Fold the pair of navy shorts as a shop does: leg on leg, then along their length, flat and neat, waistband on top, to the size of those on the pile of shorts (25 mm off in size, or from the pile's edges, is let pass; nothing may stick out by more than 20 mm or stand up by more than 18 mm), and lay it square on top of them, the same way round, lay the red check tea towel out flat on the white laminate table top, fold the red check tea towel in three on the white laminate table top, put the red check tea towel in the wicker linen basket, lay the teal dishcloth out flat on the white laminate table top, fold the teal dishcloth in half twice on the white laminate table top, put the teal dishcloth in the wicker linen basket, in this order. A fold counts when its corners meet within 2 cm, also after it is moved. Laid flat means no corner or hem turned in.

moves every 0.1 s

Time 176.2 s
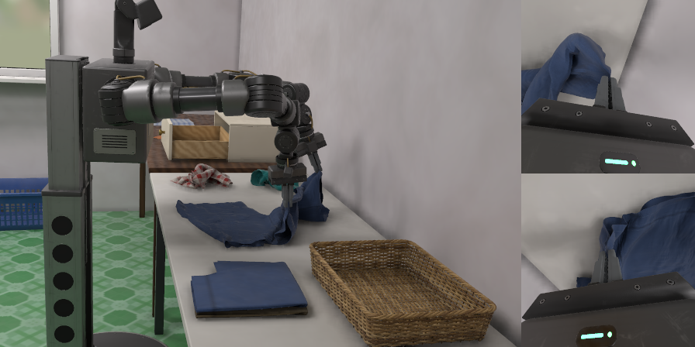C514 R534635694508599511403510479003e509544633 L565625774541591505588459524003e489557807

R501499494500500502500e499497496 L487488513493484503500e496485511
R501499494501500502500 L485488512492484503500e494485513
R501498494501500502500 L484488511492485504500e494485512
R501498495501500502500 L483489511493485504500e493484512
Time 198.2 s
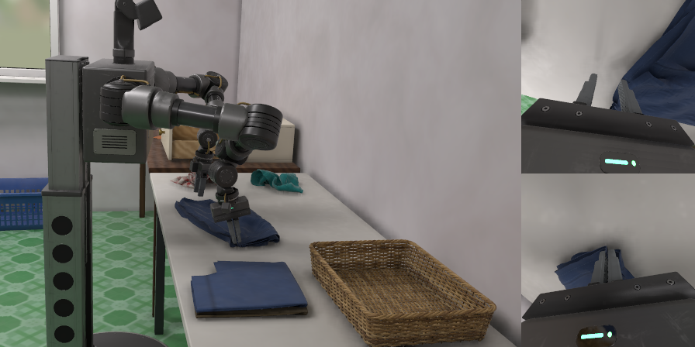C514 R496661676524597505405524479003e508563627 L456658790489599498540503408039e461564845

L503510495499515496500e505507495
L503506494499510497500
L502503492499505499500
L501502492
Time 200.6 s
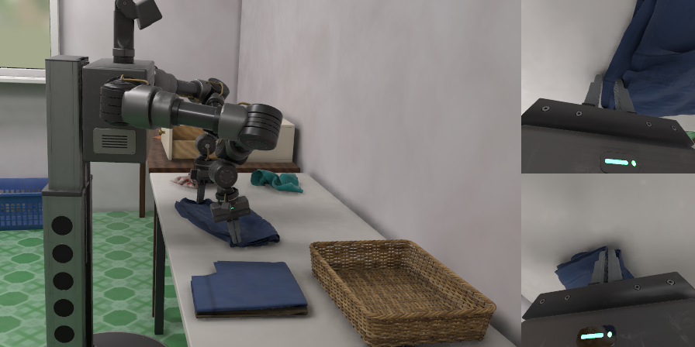C514 R496661676524597505405524479003e508563627 L458664782495599491522492403023e462570844

L500501498499500500494
L500501497
L501501497499500500493
L501501496
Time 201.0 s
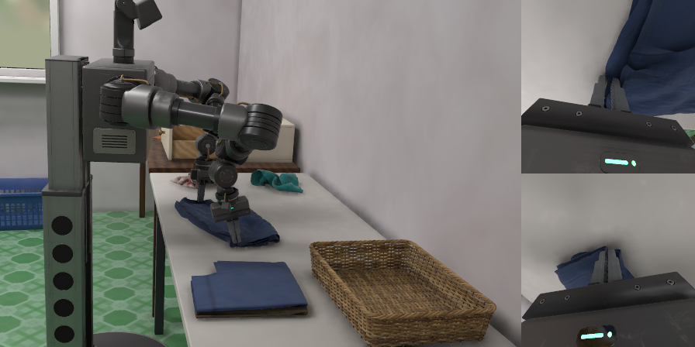C514 R496661676524597505405524479003e508563627 L459664780495599489522491403011e462570844

L500501497500500500496
L501501497
L501501497500500500503
hold
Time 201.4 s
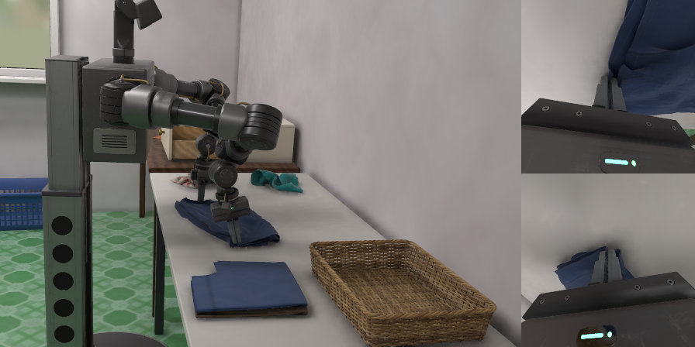C514 R496661676524597505405524479003e508563627 L459664779495599489522491403004e463571843

hold
L500501500500500500497
hold
hold
hold
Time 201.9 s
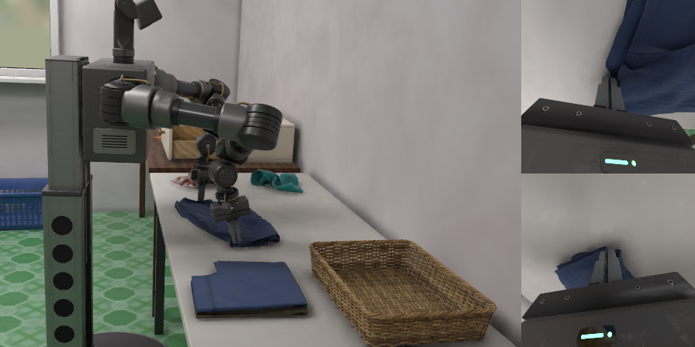C514 R496661676524597505405524479003e508563627 L459664779495599489522490403002e463571843

hold
hold
L500496500502497501500
L501490501503494501500
L501486502504492502500
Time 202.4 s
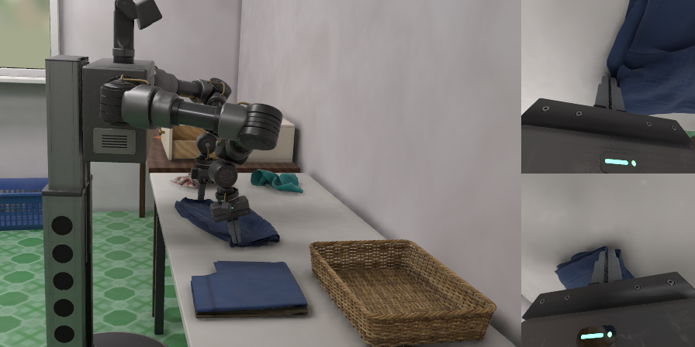C514 R496661676524597505405524479003e508563627 L459662779495599491526493404002e465569841

L501485503504490502500
L501485504504490502500
L501485503504490502500
L501486503504491502500
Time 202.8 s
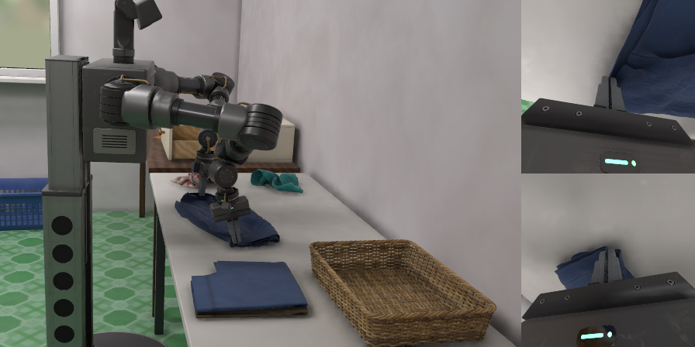C514 R496661676524597505405524479003e508563627 L459656781493600496540499408002e468563839

L500487503503492502500e506484493
L500492502
L500498501501499501500
hold
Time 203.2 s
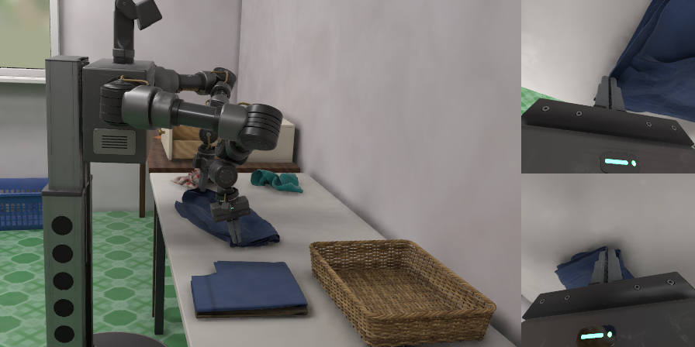C514 R496661676524597505405524479003e508563627 L460653782491600498546502411002e470559838

L500500500
hold
hold
R501499500 L502497500500497500500
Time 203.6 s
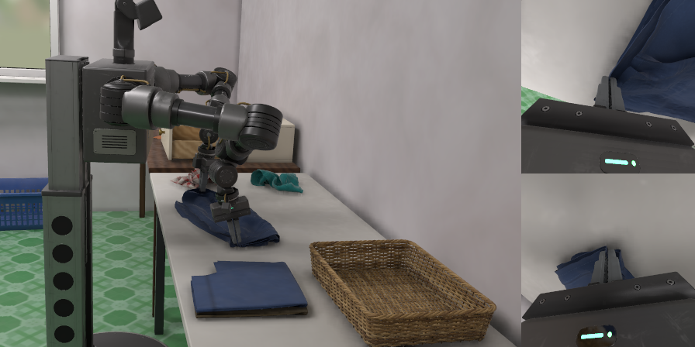C514 R496661676524597505405524479003e508563627 L460653781491600498546503411002e470559837

R503498501 L505494501500494500500
R504496501 L507492501501493500500
R505496501 L507491501501492500500
R505495501501500501500 L508490501501491500500
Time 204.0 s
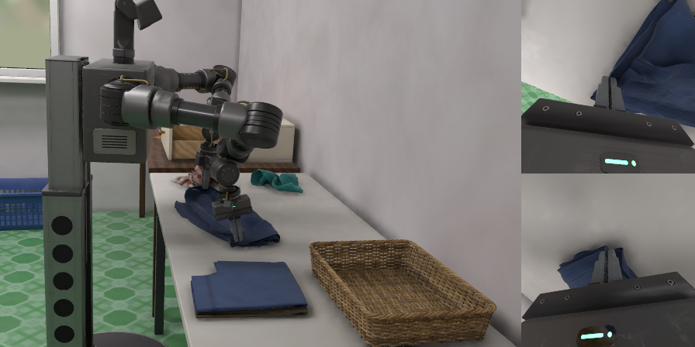C514 R498659677524597505405524479003e508562627 L462650782491600498554503416002e470556838

R506495502 L509489502501490501500
R507494502 L510489502501489501500
R507494502 L510488502501489500500
R507493502500500501500 L510487502501489500500
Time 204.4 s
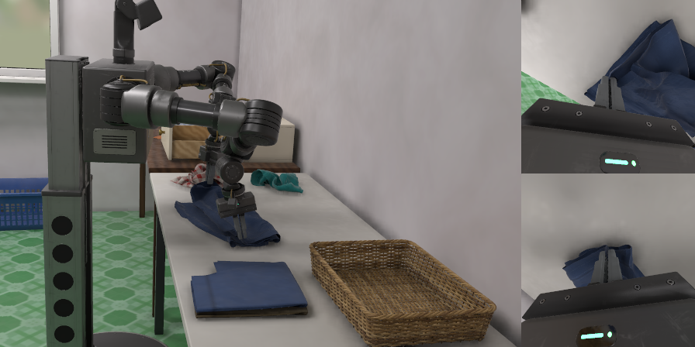C514 R500657677523597506405523479003e508560625 L466645782491600498565505424002e469551839

R507493502 L511486502501488501500
R507493502501500501500 L512485503501487501500
R508492503 L512485503502487501500
R509491502501500501500 L512485503502486501500
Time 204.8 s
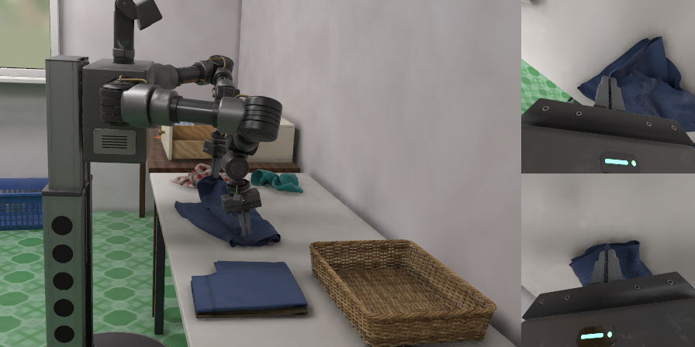C514 R504654678521597507405522480003e508557623 L471639784490599498579507440002e468546839

R509492502 L513484503501486500500
R510492502500500501500 L514483503501486500500
R510491503500499501500 L513483503502485501500
R510489503501500502500 L513482503501484501500e496484501
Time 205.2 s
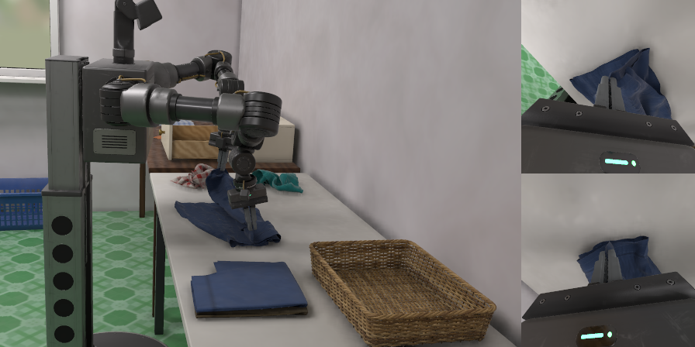C514 R508651679520598507404521479003e508554622 L476632785490599498589508455002e466541840

R510489502501500502500 L514481503500484500500e494480500
R510489502501500502500 L515480503499483500500e492478501
R511488503501500503500 L515479503499482500500e492480501
R511487503501500503500 L515479503499483500500
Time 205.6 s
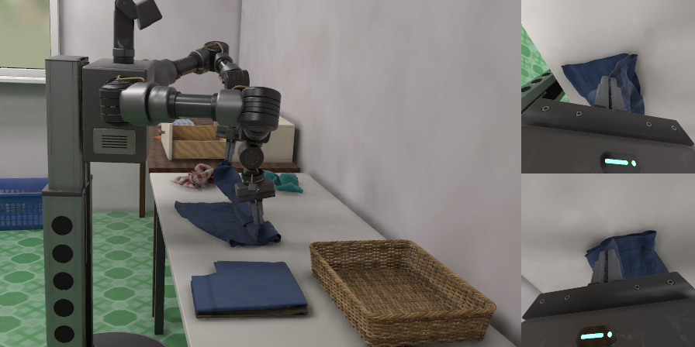C514 R512646680517598509404518479003e507550620 L482624786490599495597509479002e463532840

R511487502501499503500 L515479503499483500500
R511487502501499503500 L515480503499482500500
R512486503501500503500 L515480504499482500500
R511487502 L515480504499483500500
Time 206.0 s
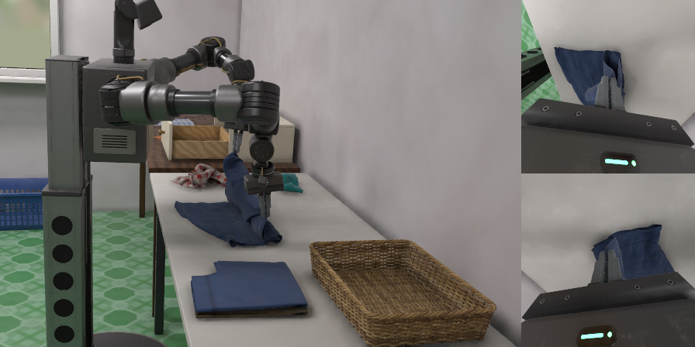C514 R518640682511599511403514479003e506547619 L490614787492599490599509508002e460528841

R511488502501500502500e499490502 L515480503500483500500
R511490502501500503500 L515482503500483500500e496486497
R512491502501500503500 L515484503499483500500e495483496
R511492502501500503500 L514486503499484500500e495487498
